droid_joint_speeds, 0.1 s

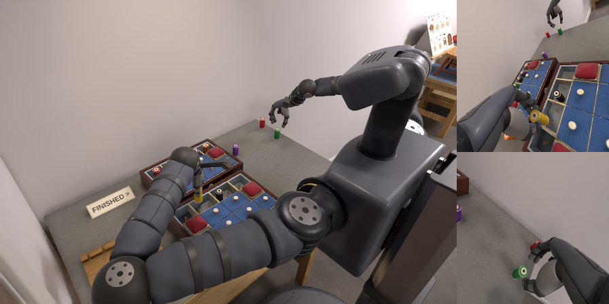R joints 108 65 -117 104 -113 49 -132, 579 -331 86, 0 0 -100, 100 3 0, 38, tips 15 20 125, 24 73 126, 6 73 125, -10 40 66, -22 39 60. L joints 103 78 -98 133 82 -56 21, 425 221 139, 1 -1 -100, -78 62 -1, 18, tips 15 -30 125, 24 -63 126, 6 -63 125, -10 -43 56, -22 -42 51. Torso joints 647. Base. Camera -129 578 776, 60 -52 -60, -65 -76 0

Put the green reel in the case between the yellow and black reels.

[-0.11, -0.01, -0.02, 0.00, -0.13, -0.09, 0.10, 0.60, 0.000, 0.000, 0.000, 0.000, 0.000, 0.000, 0.000, 0.000, 0.000, 0.000, 0.000, 0.000, 0.000, 0.000, 0.000, -0.18, 0.00, -0.08, -0.15, 0.13, 0.17, -0.15, 0.97, 0.000, 0.000, 0.000, 0.000, 0.000, 0.000, 0.000, 0.000, 0.000, 0.000, 0.000, 0.000, 0.000, 0.000, 0.000, 0.001, 0.000, 0.000, 0.00]
